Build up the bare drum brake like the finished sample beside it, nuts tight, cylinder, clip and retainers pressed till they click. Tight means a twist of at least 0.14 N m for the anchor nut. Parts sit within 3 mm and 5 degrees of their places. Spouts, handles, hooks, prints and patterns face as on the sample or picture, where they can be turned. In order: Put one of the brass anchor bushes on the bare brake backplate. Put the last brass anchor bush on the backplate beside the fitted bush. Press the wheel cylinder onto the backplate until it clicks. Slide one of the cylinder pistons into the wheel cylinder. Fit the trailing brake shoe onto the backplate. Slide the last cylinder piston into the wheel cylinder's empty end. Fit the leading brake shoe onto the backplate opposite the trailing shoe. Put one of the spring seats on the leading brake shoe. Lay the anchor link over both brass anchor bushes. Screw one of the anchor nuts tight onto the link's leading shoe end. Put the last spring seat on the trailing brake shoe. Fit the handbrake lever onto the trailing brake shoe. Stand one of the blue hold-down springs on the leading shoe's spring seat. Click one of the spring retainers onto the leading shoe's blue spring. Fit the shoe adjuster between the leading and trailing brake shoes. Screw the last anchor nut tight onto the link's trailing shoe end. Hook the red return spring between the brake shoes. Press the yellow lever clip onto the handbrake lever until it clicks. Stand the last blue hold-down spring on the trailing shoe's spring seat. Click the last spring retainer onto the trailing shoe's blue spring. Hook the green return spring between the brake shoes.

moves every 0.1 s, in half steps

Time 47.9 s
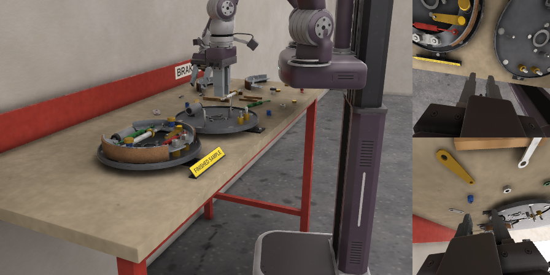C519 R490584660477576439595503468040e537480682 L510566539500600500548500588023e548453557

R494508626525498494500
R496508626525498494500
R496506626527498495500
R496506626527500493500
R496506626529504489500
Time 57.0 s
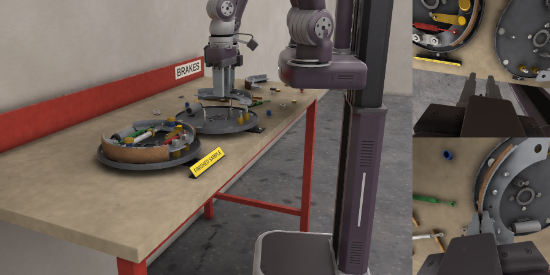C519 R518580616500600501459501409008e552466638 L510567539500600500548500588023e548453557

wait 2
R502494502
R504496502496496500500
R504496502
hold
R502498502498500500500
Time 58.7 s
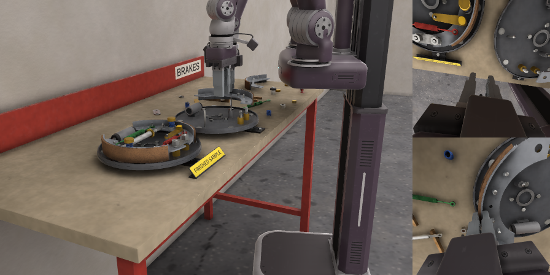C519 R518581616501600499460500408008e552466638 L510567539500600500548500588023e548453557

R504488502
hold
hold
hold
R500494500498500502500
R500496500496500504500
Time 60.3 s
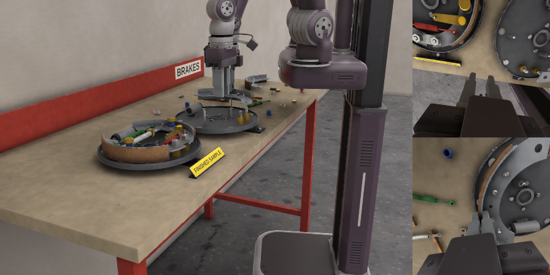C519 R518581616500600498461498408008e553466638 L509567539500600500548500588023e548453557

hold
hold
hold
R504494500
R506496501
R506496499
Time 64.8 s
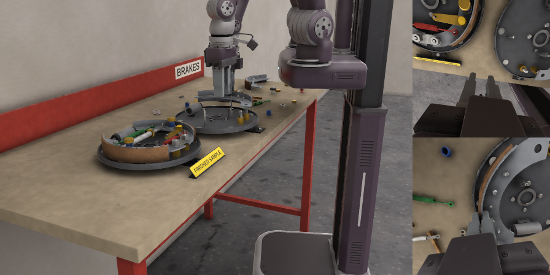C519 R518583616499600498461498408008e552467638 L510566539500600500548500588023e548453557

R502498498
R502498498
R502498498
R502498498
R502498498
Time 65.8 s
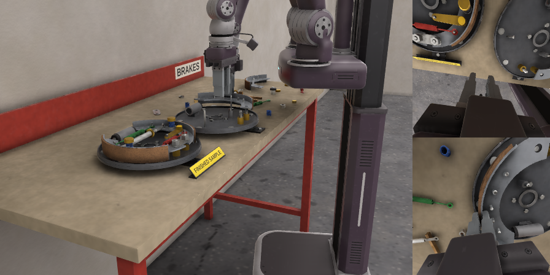C519 R518585616499600497461497408008e551468638 L510566540500600500548500588023e548453557

R502496496
R502498496
hold
hold
R502496498
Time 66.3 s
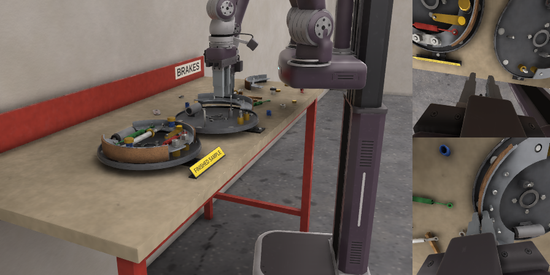C519 R518585616499600498461498408008e550469637 L510566539500600500548500588023e548453557

hold
R504496498
R502496496
R502496496
R502496496
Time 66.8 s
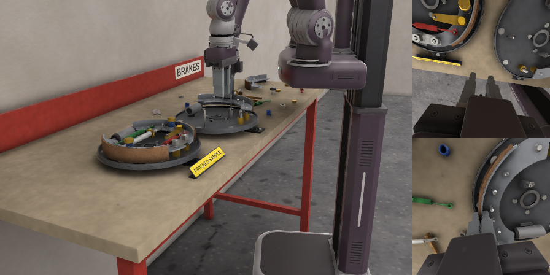C519 R518586616499600498461498408008e550469637 L510566540500600500548500588023e548453557

R502496498
R502496498
R504496498
R504498498
hold
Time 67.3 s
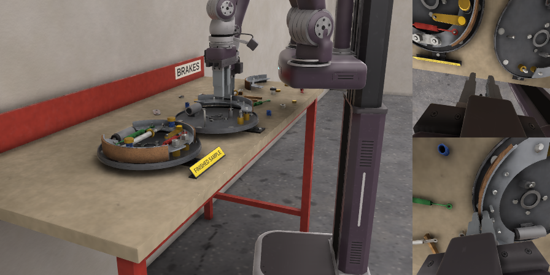C519 R518587616499600498461497408008e550469637 L510566539500600500548500588023e548453557

R502496496
hold
R502496498
R502498498
hold
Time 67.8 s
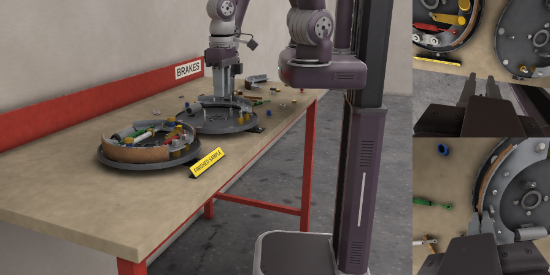C519 R518588616499600498461498408008e549470637 L510566539500600500548500588023e548453557

R502496498
hold
R502496498
R502498498
hold
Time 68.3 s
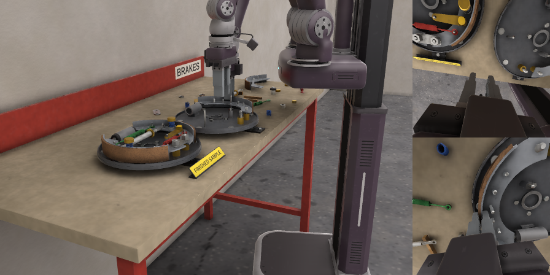C519 R518588616499600497461497408008e549470637 L510566540500600500548500588023e548453557

hold
R502498496
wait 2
R502498498
R502498500500498502500
R502498500
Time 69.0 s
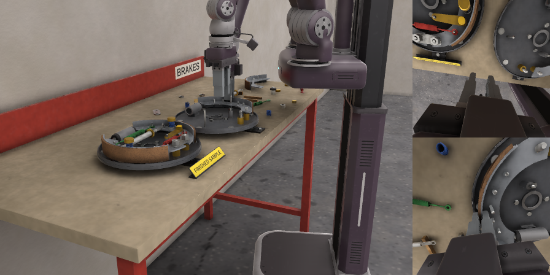C519 R518589617499600497462497408008e549471637 L510566539500600500548500588023e548453557

R504498500500496502500
R504496500
R504498502
R504500502
R504502502498500500500
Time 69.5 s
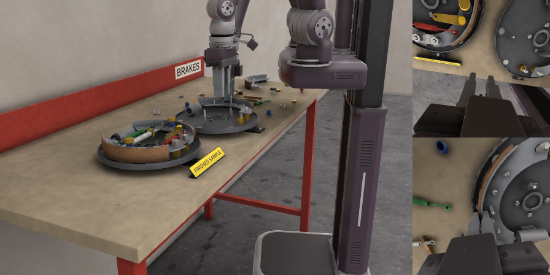C519 R518589616498600497463497407008e548471636 L510566539500600500548500588023e548453557

R504504502498502500500
hold
R504504502496502498500
R504502502
hold
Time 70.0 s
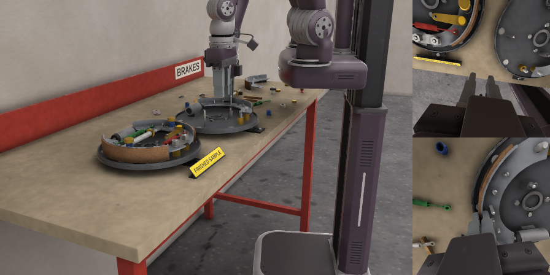C519 R518589617500600496462496408008e548471637 L510567539500600500548500588023e547453557

R504502500498500500500
R504500502
R506498503
hold
R504498498
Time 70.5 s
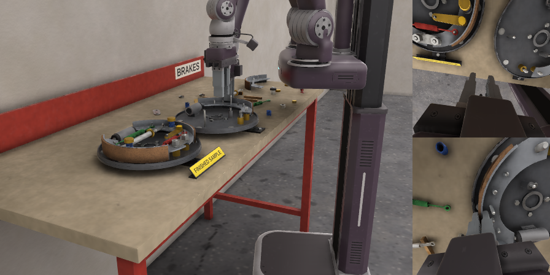C519 R518589617499600496462496408008e548471637 L509567539500600500548500588023e548453557

R502498498
R500498500
hold
R500498502
R498498502
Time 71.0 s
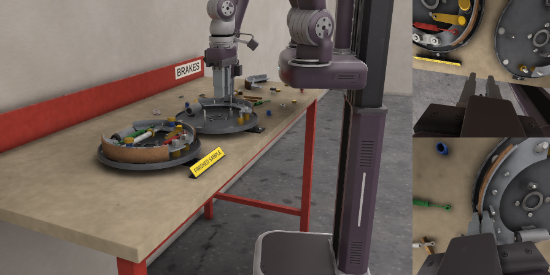C519 R518589617500600496462497408008e548471637 L510567539500600500548500588023e548453557

R500498504
hold
R502498504
R504498504
R506498503
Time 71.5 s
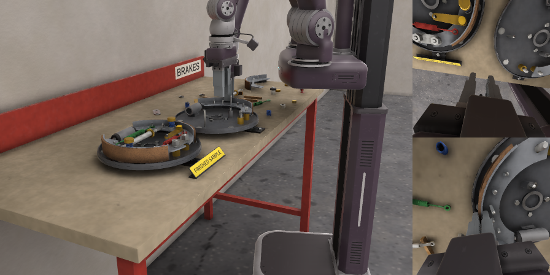C519 R518589617500600496462496408008e548471637 L510567539500600500548500588023e548453557

hold
R506498501
R506498499
R506498497
R504498496
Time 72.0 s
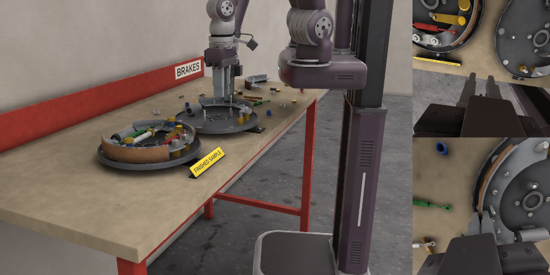C519 R518589617499600496462496408008e548471637 L510567539500600500548500588023e548453557

R503498494
hold
R501498494
R499498494
R497498494
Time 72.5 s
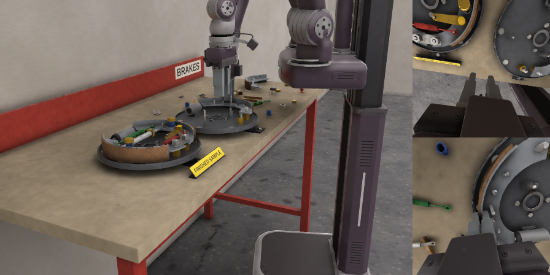C519 R518589616500600497462497408008e548471636 L510566540500600500548500588023e548453557

hold
R495496493
R494498495
R492498497
R492496497
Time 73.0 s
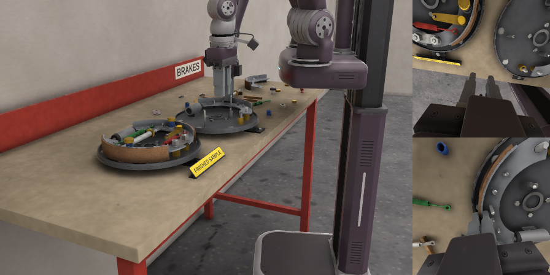C519 R518589616501600497462497407008e548472636 L510566539500600500548500588023e548453557

R492496499
R492498501
R492498503
R496498504498500502500
R498496504498498502500
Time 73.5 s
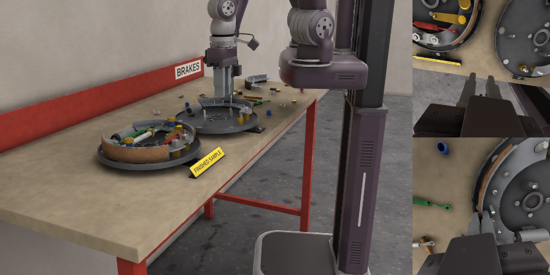C519 R518589617501600496463497407008e547472637 L510566539500600500548500588023e548453557

R500498502498496504500
R502498502
R504498500
R506498501498500500500
R506498499498504500500
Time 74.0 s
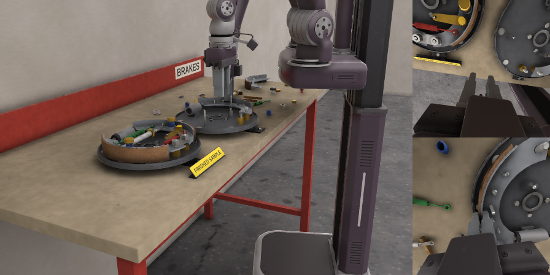C519 R518589617500600496463496407008e548471637 L509567539500600500548500588023e548453557

R504498498498506500500
R504498500
R506498503
R506498501
hold
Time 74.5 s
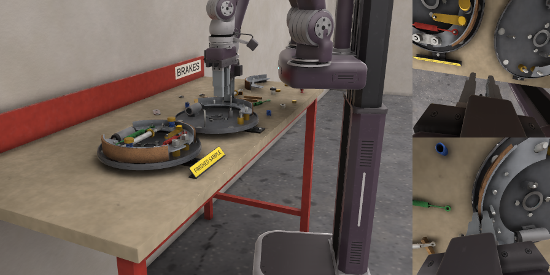C519 R518589617500600496461496408008e548471637 L509567539500600500548500588023e547453557

R508498499
R510498499
hold
R512498497
R513498495
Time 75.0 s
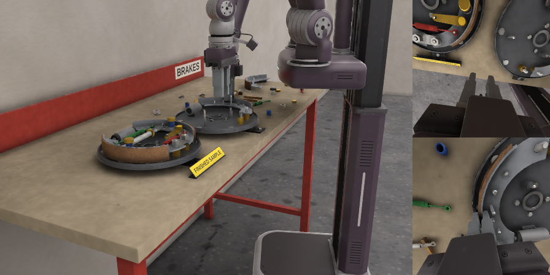C519 R518589617499600496461496408008e549471637 L509567539500600500548500588023e548453557

R508498497
R504492500498500500500
hold
hold
hold
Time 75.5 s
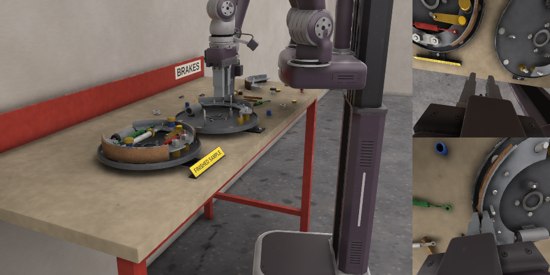C519 R518589617499600497461496408008e549471637 L510567539500600500548500588023e548453557

hold
hold
R504496498
R504500498
R504504498
R504506498
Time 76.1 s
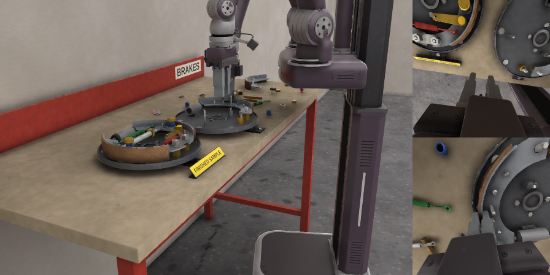C519 R518589617499600496461496408008e548471637 L510566539500600500548500588023e548453557

R502494500
hold
hold
hold
hold
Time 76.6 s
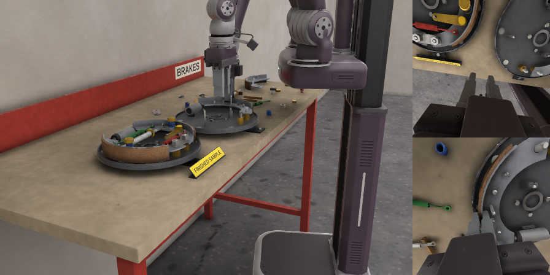C519 R518589617499600496461496408008e548471637 L510566539500600500548500588023e548453557

hold
R504498500500500502510
R504498500500500502506
hold
R502484502
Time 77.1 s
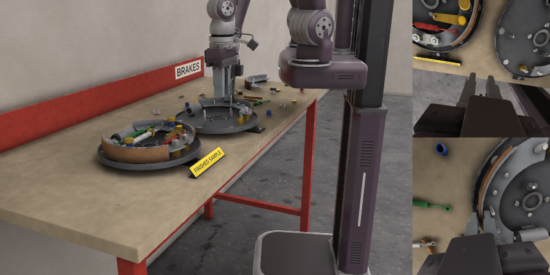C519 R518589616499600497461496408014e549471636 L510567539500600500548500588023e547453557

R504464502
R506454525500508498500
R505452553500520500500
R504464583500530500500
R506480605500538498500
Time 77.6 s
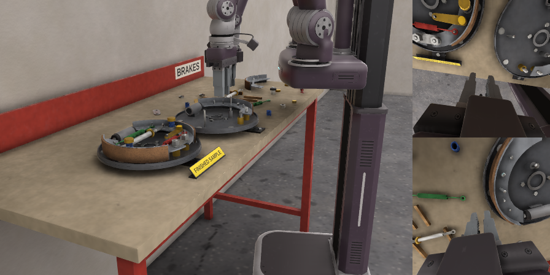C519 R519578630498600496446496416014e554462646 L510566539500600500548500588023e548453557

R509488617502544498500
R513492620502546500500
R517494618502546500500
R519494618502546498500
R525494619504548498500
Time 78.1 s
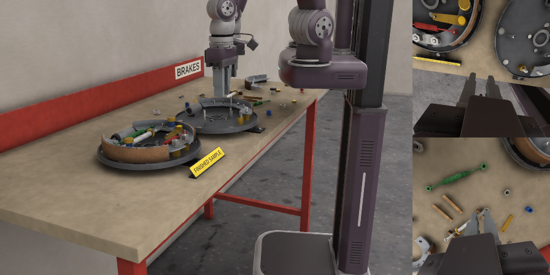C519 R522576658497600496418496443014e559458662 L510566539500600500548500588023e547453557

R531494615504548498500
R539492614502548498500
R545490613502548498500
R554490608504550498500
R560490604504550496500
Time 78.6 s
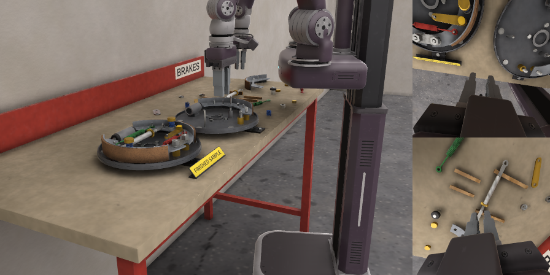C519 R535573691497600498400497491014e567455676 L510566540500600500548500588023e547453557

R569488599502550496500
R573488593502550498500
R580490590504548498500
R586490585502548496500
R591490579502548496500
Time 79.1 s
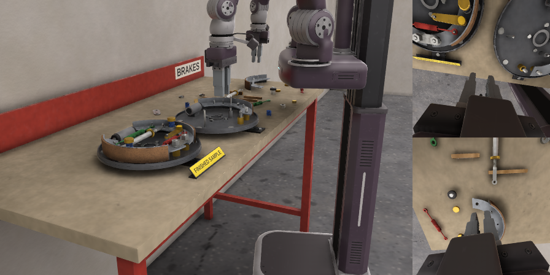C519 R554571713497600499405498532014e577454685 L510566540500600500548500588023e547453557

R593490575502546496500
R596490571500546496500
R598490570500544496500
R598490564500542496500
R595492559500542496500
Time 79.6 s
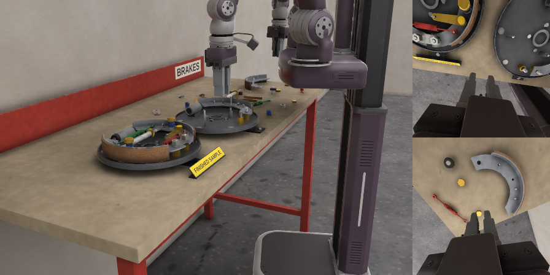C519 R582568733498600499430499571014e588454692 L510566540500600500548500588023e547453557

R576494545500534496500
R553494531502522496500
R530496519502512496500
hold
hold
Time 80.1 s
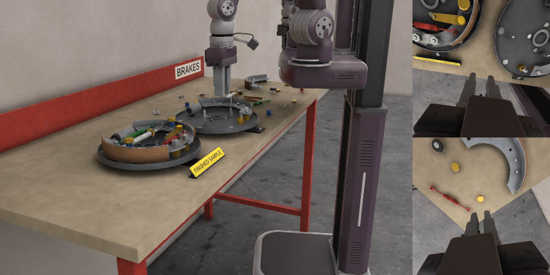C519 R592567739499600500441500581014e593455696 L510566540500600500548500588023e548453557

hold
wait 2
R500500498
hold
hold
R500498500
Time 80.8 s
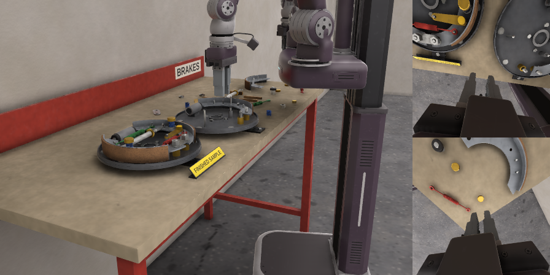C519 R592567739500600500441500581014e592455696 L510566540500600500548500588023e548453557

B500502495
B502507483
B504514469
B505520456
B506525445
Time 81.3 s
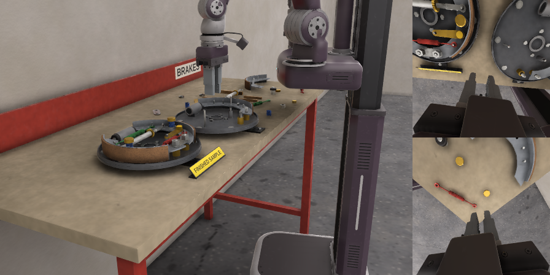C519 R601567735499600500449500586014e597455691 L501566543500600500555500583023e540453557

B508529437
B509531432
B509531429
B508530430
B508528435
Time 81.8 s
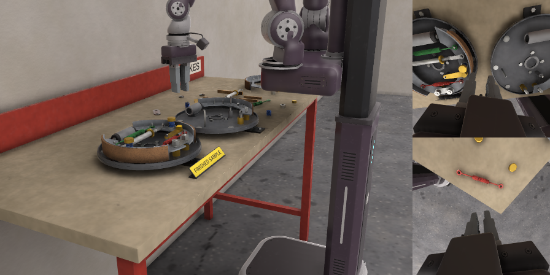C519 R623567715499600500473500596014e609455674 L477566555500600500575500566023e519453559

B507525443
B505521454
B503515467
B502509480
hold
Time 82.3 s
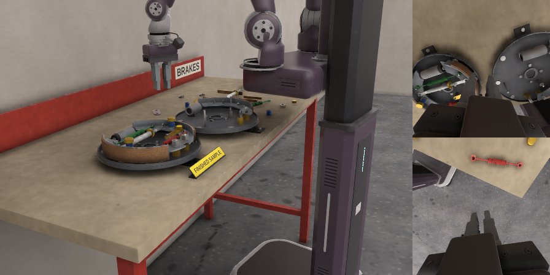C519 R633567700500600501488499599014e613455662 L465567565500600500584500554023e506453563

hold
hold
hold
hold
L509492511502504500520
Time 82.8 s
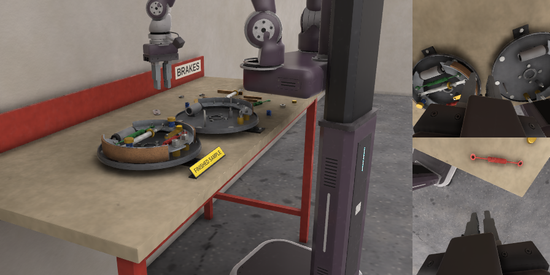C519 R634567700500600500488500599014e613455662 L465566566500600500585500553023e506453563

L521484530502508498500
L541490556504518498500
L555502578508528497500
L564510588511532495500
L567512593513532495500
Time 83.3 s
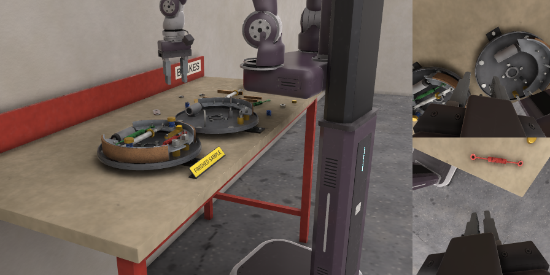C519 R634567700500600500488500599014e613455662 L477566583502600504593496536043e513451569

L567512595513532495500
L569512595515534495500
L571512595515534495500
L571510593515532493500
L571510593517534494500
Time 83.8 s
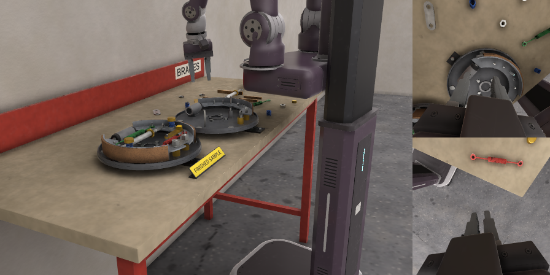C519 R634567700500600500488500599014e613455662 L496569609509599513599491505043e518452578

L571510593517534494500
L571508593517534492500
L573508593517534492500
L573508593517534492500
L574508591519536492500
